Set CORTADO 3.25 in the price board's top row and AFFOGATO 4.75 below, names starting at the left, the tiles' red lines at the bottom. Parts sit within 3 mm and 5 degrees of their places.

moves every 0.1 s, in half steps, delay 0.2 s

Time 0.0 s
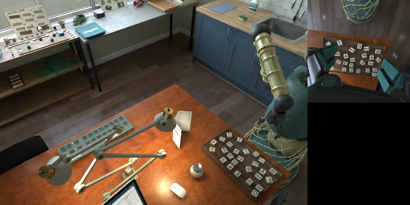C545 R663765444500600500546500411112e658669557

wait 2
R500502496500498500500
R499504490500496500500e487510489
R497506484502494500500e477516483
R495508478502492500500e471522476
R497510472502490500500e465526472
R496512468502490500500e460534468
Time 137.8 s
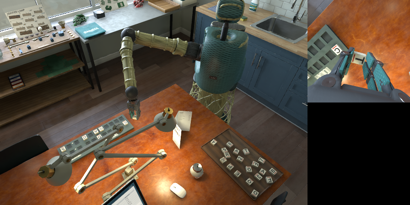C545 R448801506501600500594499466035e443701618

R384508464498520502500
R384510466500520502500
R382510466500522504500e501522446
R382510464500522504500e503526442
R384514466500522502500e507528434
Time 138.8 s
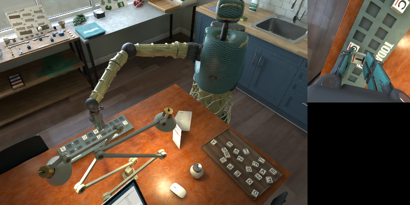C545 R384808488502600500572499430035e446717584

R445516479500518504500
R463516484500514504500
R480514491500510502500
R492510496500506502500
R498506500
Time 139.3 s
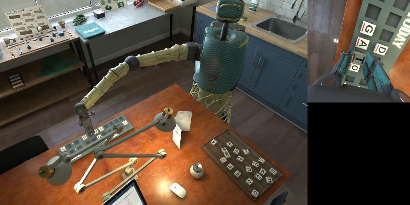C545 R370813483501600500560499420035e451730568

R500504500
hold
hold
R502498500
hold
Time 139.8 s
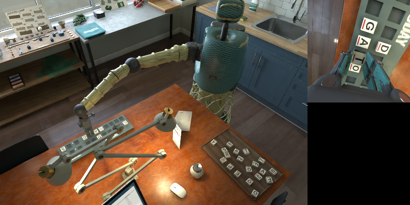C545 R370815483500600500560500420035e452731567

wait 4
R502496500
hold
hold
hold
R502506500
R504514502
R502516500
R502514500
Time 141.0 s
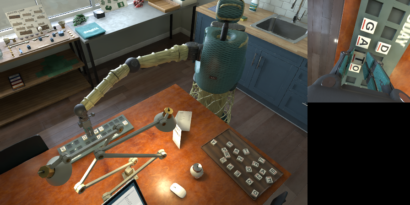C545 R370816483500600500560500420035e451732567

R502512500
R502508500
hold
hold
R502500500500500500510
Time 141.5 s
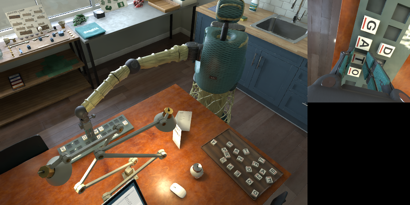C545 R370819483500600500560500420035e452733567

R502500500500500500508
hold
hold
R500494500
R500486500
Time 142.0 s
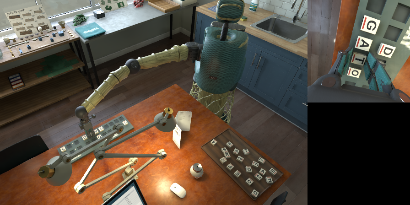C545 R370820483500600500560500420044e452733567

R504476500
R518466501500496500500
R534458500500490500500
R554450499500486500500e483442551
R572448498500482500500e485434559
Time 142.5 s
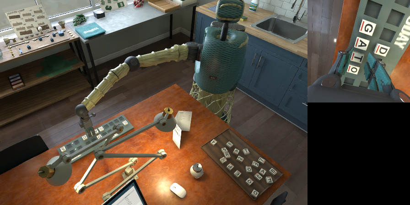C545 R374813483500600500562500422044e450726571

R590448501500480498500e489430560
R606448499500478498500e493432558
R612450500500480498500e497438552
R614454500500480498500e500446544
R614456500502480498500e502456538
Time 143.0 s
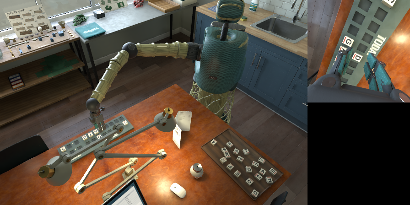C545 R399799483499600499576500435044e447707588

R614456502502480498500
R614456502502480498500
R614456500500480498500e507464522
R614456500500478498500e507470518
R614456504502478498500e509468514
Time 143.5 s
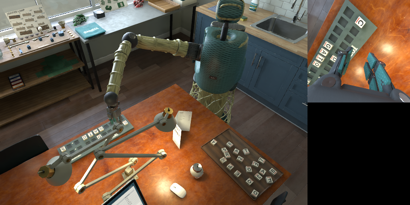C545 R430787483499600499587501451044e449695597

R614452504502480498500e512466509
R612448502502480498500e514466507
R610448504502480498500e516466503
R610448504500480496500e516466501
R610448502500480496500e518466495
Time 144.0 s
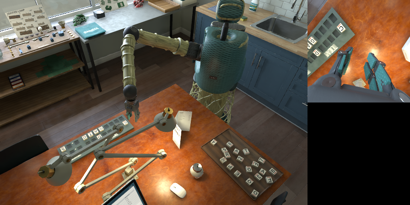C545 R461774485499600500595501469044e452685600

R612448502502480498500e521466489
R614450500502478500500e525466483
R614456498500478498500e527466477
R616460494500480498500e530466469
R617466492502480498500e532468462
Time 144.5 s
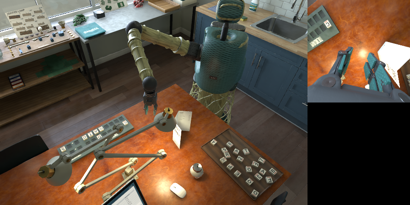C545 R492761485499600499599501489044e458675597

R619476488502480498500e534470454
R621482484500480498500e539472446
R621492480500480498500e543476438
R621502478500480498500e546482432
R620512472500478498500e548486426
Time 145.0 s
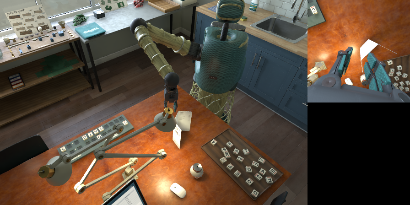C545 R524754482499600500600501508044e469666584

R618518468500478498500e552492421
R616526468500480498500e554498417
R614532466500480498500e558504415
R612536464500480498500e561510413
R610542464500480498500e562516415
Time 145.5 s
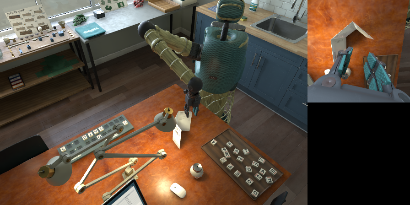C545 R556760474499600500596501528044e484664562

R608548461498480498500e566520415
R606552461498480498500e568526415
R606554461500478498500e570532418
R602558461500478498500e570538419
R600562459498480498500e572544424
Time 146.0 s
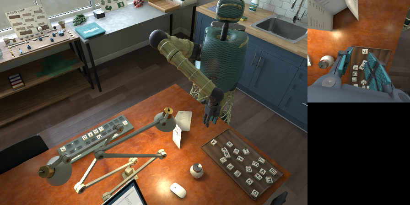C545 R585773464499600500589500546044e504669539

R596566459498480498500e574546428
R594570463498480498500e574554430
R592574463498480500500e574558434
R586580462498480500500e573564438
R580584464498480498500e569568443
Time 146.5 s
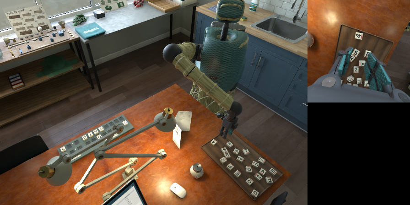C545 R610791454499600500578500562044e524683519

R566580469498480498500e558564455
R551570477498480498500e548558464
R535556482498482500500e533548474
R523542487498484500500
R512530493498488498500
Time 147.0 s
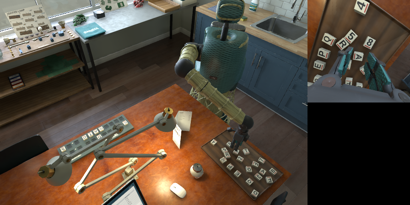C545 R626811446499600500565500576044e539699507

R504520498498492498500
R502510500500496500500
R502504500
hold
hold
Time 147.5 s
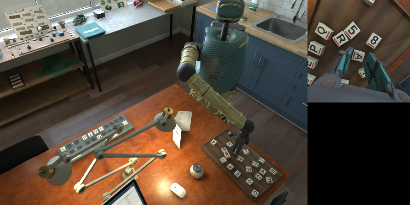C545 R628816445500600500560500580044e541703505

R500500500
hold
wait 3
R498502502
hold
R500500500
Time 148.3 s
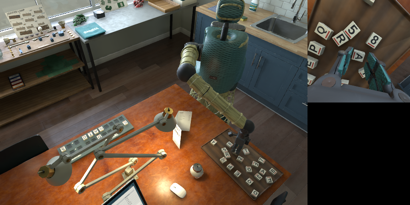C545 R628816445500600500560500580044e541703505

hold
hold
R500508500
R498516500
R498518500
R500516500
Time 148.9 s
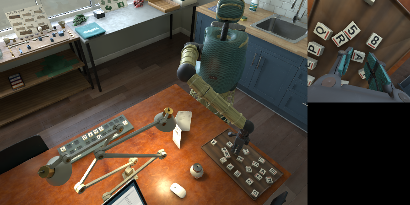C545 R628818445500600500560500580044e541704505

R500512502
R500508502
hold
hold
hold
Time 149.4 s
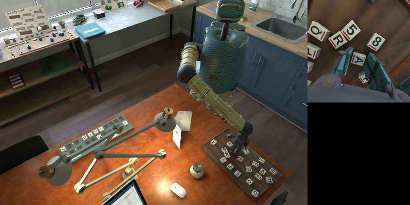C545 R628821445500600500560500580044e542705505

R500500500500500500479
hold
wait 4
R500494500
R500484500e492496504
R498468502500502500500e488486507
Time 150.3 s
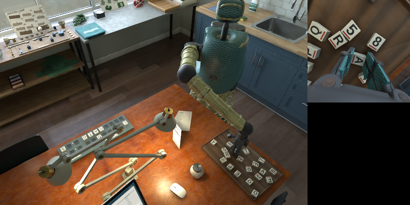C545 R628821445500600500560500580035e541705505

R492456504500508500500e487472511
R482442509500514500500e479458519
R465430516500518500500e465446528
R447420521500522500500e450438537
R432414529502522500500e438434547
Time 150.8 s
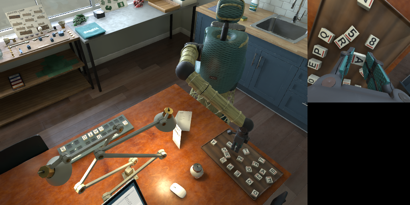C545 R625809447500600499566501575035e536696509

R424416534502522500500e431434555
R418418536502522500500e429438560
R412424538502522500500e427444564
R408428537502524500500e426448568
R404434539502524500500e426454572
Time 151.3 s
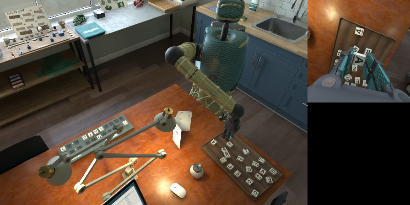C545 R605786456500600499580501560035e517678525

R402438539502522502500e428458576
R400442539502522502500e430464579
R398444539502522500500e430470581
R396448539502522500500e432476583
R392454539502522500500e436482585
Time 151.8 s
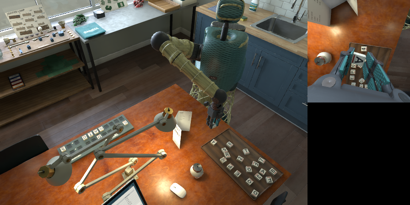C545 R578769467500600499591500541035e496667547

R392460539502522502500e438488585
R388464538502522502500e440492585
R386472536502522502500e442498583
R384480534502524500500e444506581
R382488532502524500500e448512579
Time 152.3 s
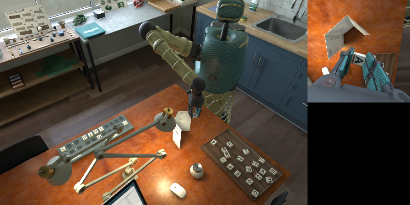C545 R548757477500600499598500521035e478664571

R380496528502522502500e450518574
R381504526502522502500e452522568
R381514522500522502500e457526562
R379524518500522502500e461530554
R381530516502522502500e464532546
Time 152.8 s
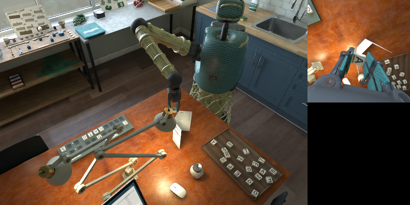C545 R516756485501600500600499499035e464669592

R383536512502524502500e468534538
R383542508500524502500e470534533
R386546506500522502500e473536527
R386550504500522502500e477534519
R386554502500522502500e479534513
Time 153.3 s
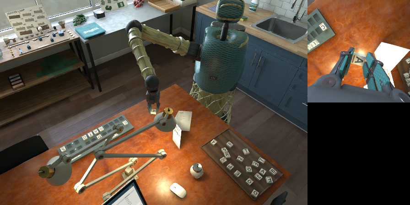C545 R484765489501600500597499477035e455679602

R388550498500522504500e482534507
R388550498500522504500e484534501
R388552496500522502500e486534495
R388552494500522502500e487534489
R388552494500522502500e489534483
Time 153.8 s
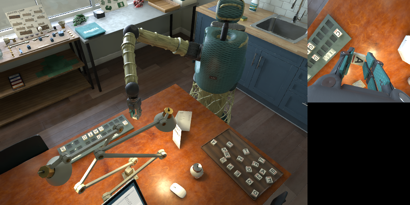C545 R453779489501600500591499458035e450689604

R388552494500524502500e491534480
R388554494500524502500e491538474
R390556490500522504500e494540466
R394562491500522504500e496544460
R404562491500522502500e498546460
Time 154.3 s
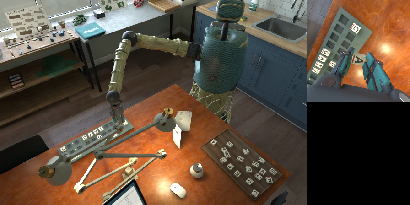C545 R422793487501600500579499439035e447699596

R420558492498522502500
R440550493498520504500
R458544494500518504500
R474534497500516502500
R488526497500510502500
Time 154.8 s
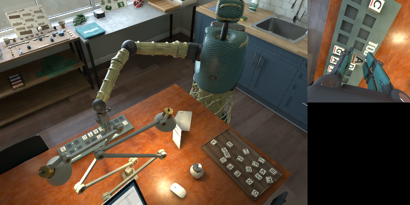C545 R400808484501600500565499424035e447710586

R496516500500506502500
R500510500
hold
R502502500
hold
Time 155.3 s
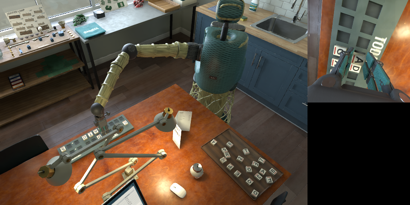C545 R397814484500600500560500420035e447713584

hold
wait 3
R502496498
hold
hold
hold
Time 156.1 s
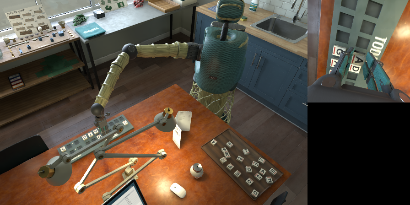C545 R398814484500600500560500420035e447713584

R502506500
R504514502
R504516502
R502514500
R500510500
R500508500e496512502
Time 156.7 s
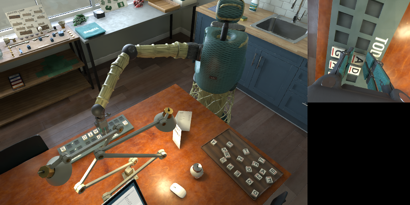C545 R398817484500600500560500420035e447714583

R502506500
hold
hold
R502498500500500500510
R502498500500500500508
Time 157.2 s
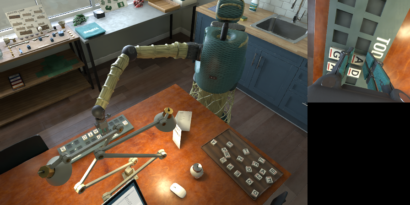C545 R398819484500600500560500420035e447715583

hold
hold
hold
R502488500
R502476500
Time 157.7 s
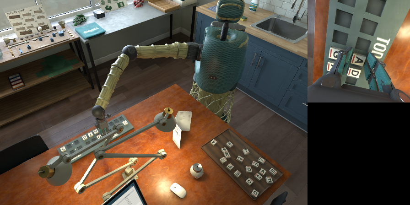C545 R398819484500600500560500420044e447715583

R512462501500502500500
R526452501500504500500
R540440502500506500500
R556430503500508500500e502454530
R574424502500508500500e506446534
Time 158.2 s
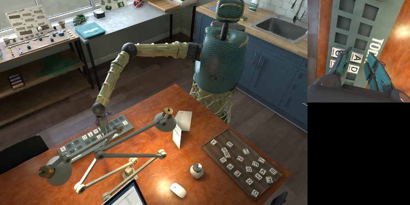C545 R402810484500600500558500418044e447708587

R586422502500508500500e508444532
R594422503502508498500e512444531
R598426503502508498500e515446527
R600432503500508498500e515450523
R604436503500508498500e517450519
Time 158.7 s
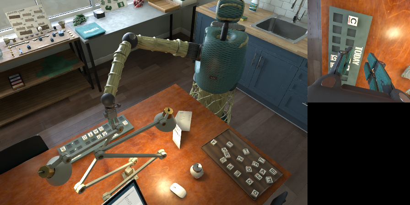C545 R424790485499600499551500414044e450692597

R608440502502508498500e519452513
R608444500502508498500e520456507
R610448500502508498500e522456503
R612450500500508498500e526456499
R614452498500508498500e528456493
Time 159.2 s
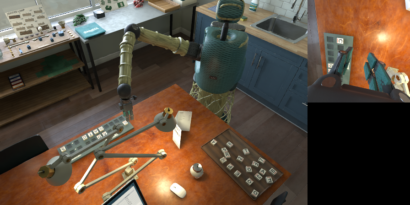C545 R452773486499600499545500411044e455679601

R614456498502508498500e531456488
R616460496502506498500e533456482
R618464494500506498500e535458478
R619468492500508498500e537460474
R619472492500508498500e542460468
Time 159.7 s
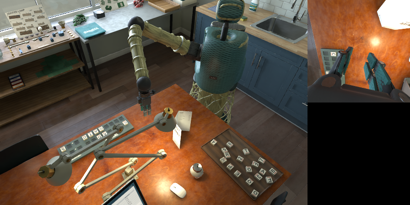C545 R483761485499600499538500408044e464666597

R621480488500508498500e546460462
R621484486500508498500e548464454
R621492482500508498500e553466449
R621498480500508498500e557470443
R621506476500508498500e559476437
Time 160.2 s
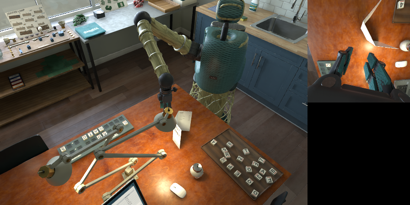C545 R516755483499600500531500405044e478655586

R620514472500508498500e564480431
R618524468500508498500e566486425
R616532464500508498500e568494421
R610538462500508498500e572500420
R608542460498506498500e574506420
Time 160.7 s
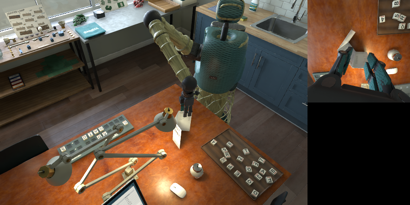C545 R548759476499600500523500403044e497649567

R604546455498506498500e574512418
R601550451500508498500e576520416
R599554447498508498500e578528418
R597558445498508500500e578536420
R595556443498508500500e580540422
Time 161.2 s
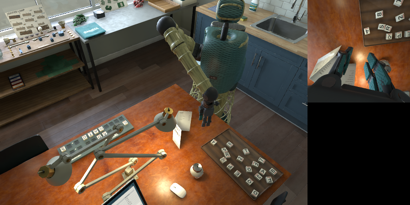C545 R576771463500600501516501401044e518653544

R593554439498508498500e580544426
R591552437498508498500e580550430
R591552435498508498500e579556434
R592550433498508498500e581560438
R590548431498506500500e581564440
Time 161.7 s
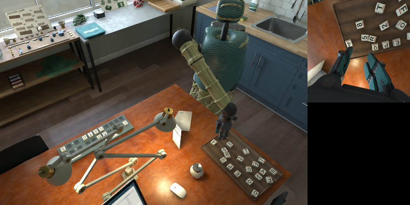C545 R601786447499600500508500400044e540666524

R588548428498506500500e581570444
R586550426498508498500e583576448
R584552426498508498500e582582454
R580554426496508500500e578590458
R569552435496508500500e554598461
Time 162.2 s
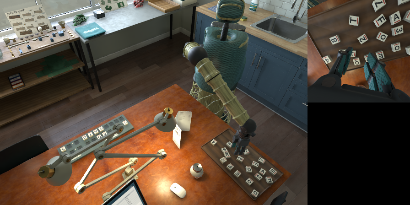C545 R624799427500600501501501400044e563687509

R555548449498508498500e530600465
R534542462498506498500e513586475
R521536473498506500500e505570482
R513528487498504500500e501546488
R506520494498504500500e494526496
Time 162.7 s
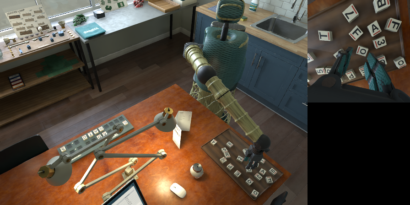C545 R638812413500600501494501400044e572711501

R502510498
R500506500
hold
hold
hold
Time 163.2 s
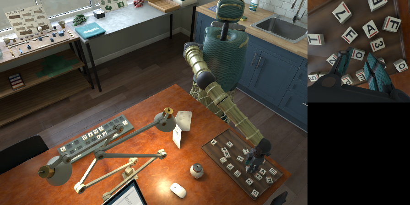C545 R640816411500600500491500400044e571715500

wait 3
R498500502
hold
R500500500
hold
hold
